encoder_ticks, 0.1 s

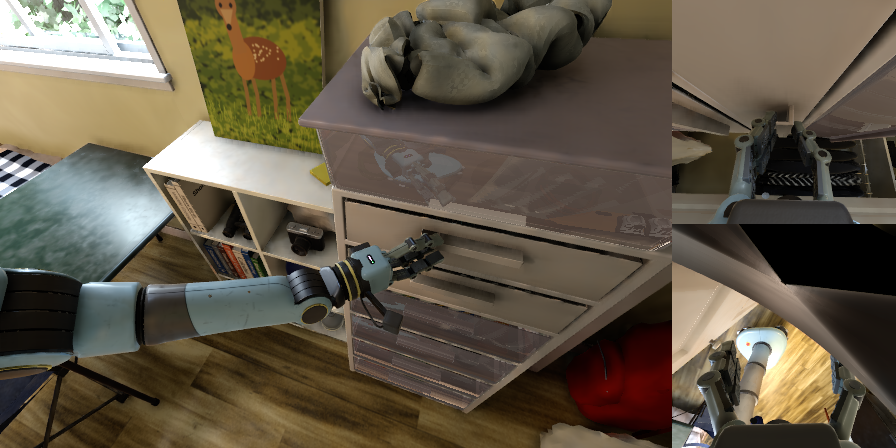R joints 29 0 86 0 -115 0, 515 -241 1100, 0 0 -100, 0 -100 0, 104. L joints -9 17 76 28 23 81, 509 406 1030, 99 14 0, 0 0 100, 20. Torso joints 703. Camera 297 138 1448, 11 66 -75, 97 -24 -7
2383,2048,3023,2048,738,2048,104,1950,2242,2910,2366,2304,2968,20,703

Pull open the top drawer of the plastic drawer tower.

2383,2048,3024,2048,737,2048,104,1944,2238,2919,2372,2302,2959,0,703
